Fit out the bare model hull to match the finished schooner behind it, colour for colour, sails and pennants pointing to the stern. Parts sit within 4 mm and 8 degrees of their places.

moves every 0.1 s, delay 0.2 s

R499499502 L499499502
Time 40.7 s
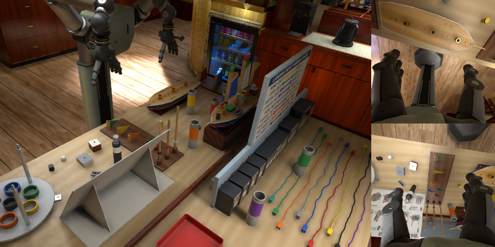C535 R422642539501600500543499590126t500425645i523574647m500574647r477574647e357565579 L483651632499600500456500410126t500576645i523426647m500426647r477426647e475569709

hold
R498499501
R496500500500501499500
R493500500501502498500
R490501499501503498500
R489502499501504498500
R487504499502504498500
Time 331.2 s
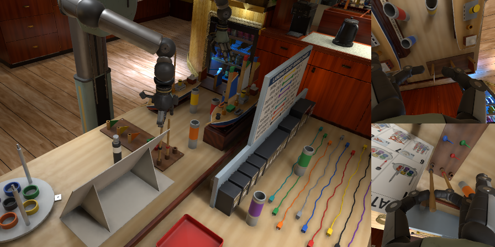C535 R489664487500600500513500599004t500486629i523588640m500509630r477586642e422566507 L555644629500600499444500583032t500526629i523397629m500476631r477397629e519546691

Ri500496502r500497501
R498499503500499500500i500495502r500497501
R497497517500494500500i500496502r500496502
R496493532500488500500i500497501
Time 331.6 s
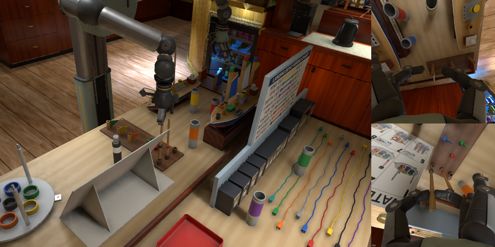C535 R490663487500600500513500599004t500486629i523584643m500509630r477582643e422565507 L555644629500600499444500583032t500526629i523397629m500476631r477397629e519546691

R494491544500483500500
R494490551501481500500
R494490555501480500500
R495490555501479500500e504490504
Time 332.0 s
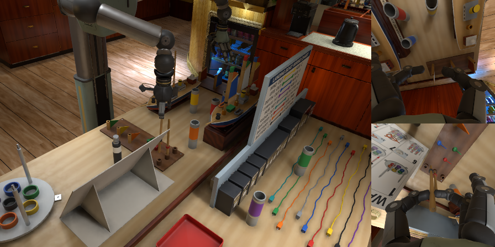C535 R489661496500600500501500600004t500486629i523579645m500508630r477579645e418562506 L555644628500600500444500583032t500526629i523397629m500476631r477397629e519546691

R494490555501479500500e507489506
R494489555501479500500e509490507
R494490554501479500500e512492509
R495490554501480500500e515492511
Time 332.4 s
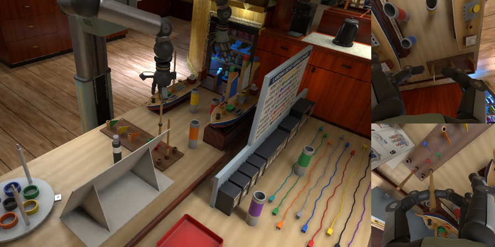C535 R486657520500600501470499595004t500486629i523578645m500508630r477578645e418557507 L555644629500600499444500583032t500526629i523397629m500476631r477397629e519546691

R494490554501480501500e518492513
R494489555502479501500e521492516
R494490555502479501500e522492518
R494490554501480500500e522491520
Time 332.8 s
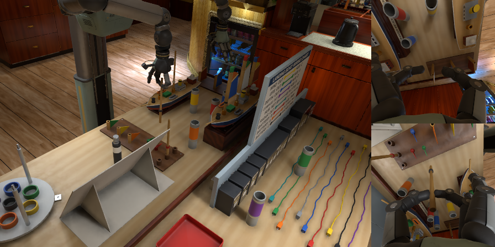C535 R483653546500600501439499579004t500486629i523578645m500508630r477578645e424553511 L555644629500600499444500583032t500526629i523397629m500476631r477397629e519546691

R494490555501479500500
R494490554501479501500
R494490554501480501500
R494490554501480500500
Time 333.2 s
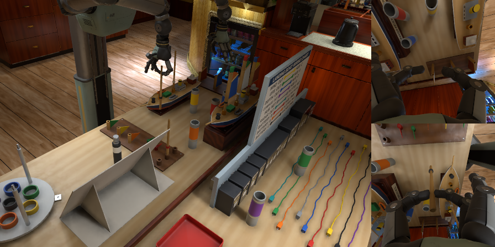C535 R481648570498600502417497556004t500486629i523578645m500508630r477578645e433549520 L555644629500600499444500583032t500526629i523397629m500476631r477397629e519546691

R494491553501480500500
R494494549501481501500
R495503538501486501500
R496510526501491500500e514504521
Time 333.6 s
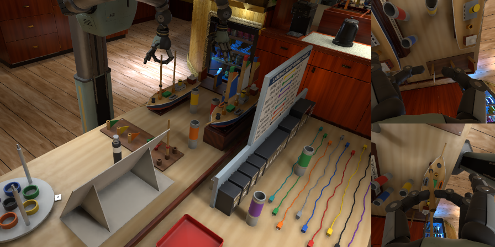C535 R479645591497600502405496532004t500486629i523578645m500508630r477578645e444546534 L555644629500600499444500583032t500526629i523397629m500476631r477397629e519546691

R497508512501495499500
hold
R498500499500500500500
hold
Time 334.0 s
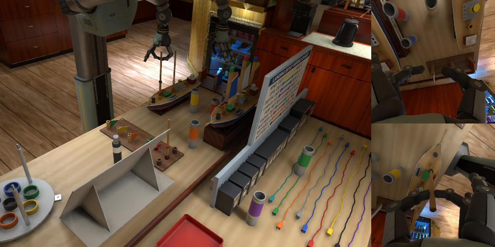C535 R477647607496600502401496512004t500486629i523578645m500508630r477578645e450547543 L555644629499600499444500583032t500526629i523397629m500476631r477397629e519546690

hold
R498501498502500499500
R497503495503500499500
R497504494
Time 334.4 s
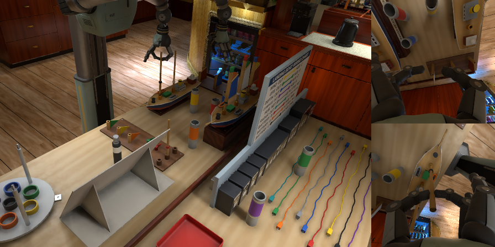C535 R477647606496600502401496512004t500486629i523578645m500508630r477578645e450547543 L555644629500600499444500583032t500526629i523397629m500476631r477397629e519546690

R497504496501500500500
hold
R498500500
hold
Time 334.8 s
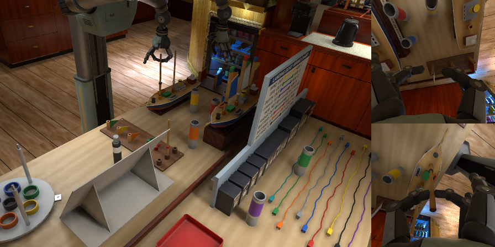C535 R477649605496600505401496512004t500486629i523578645m500508630r477578645e449548540 L555644629500600499444500583032t500526629i523397629m500476631r477397629e519546690

hold
hold
hold
hold
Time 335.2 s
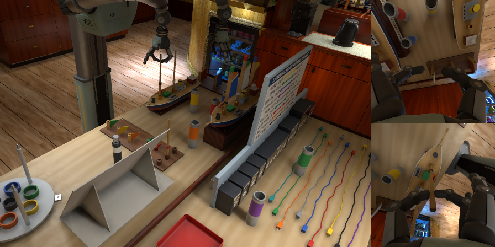C535 R477649605496600505401496512004t500486629i523578645m500508630r477578645e449549540 L555644629500600499444500583032t500526629i523397629m500476631r477397629e519546691

R498499498
hold
hold
hold
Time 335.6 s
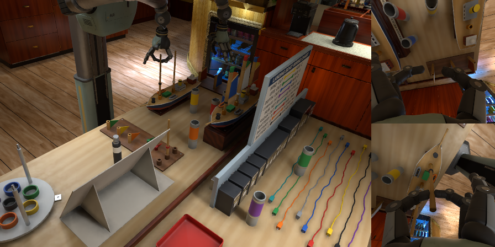C535 R476649605496600505401496512004t500486629i523578645m500508630r477578645e449549539 L555644629500600499444500583032t500526629i523397629m500476631r477397629e519546691

R499500501
R500501502
hold
hold
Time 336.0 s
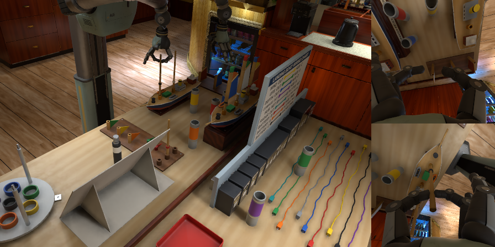C535 R477649605496600505401496512004t500486629i523578645m500508630r477578645e449549540 L555644629500600499444500583032t500526629i523397629m500476631r477397629e519546691

hold
R498501499
R498502499
R498503500
R498503500
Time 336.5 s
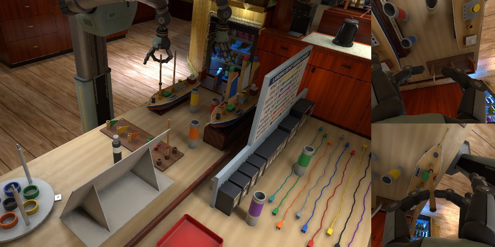C535 R477650605496600505401496512004t500486629i523578645m500508630r477578645e449549540 L555644629500600499444500583032t500526629i523397629m500476631r477397629e519546691

R498502500
hold
hold
R498505499
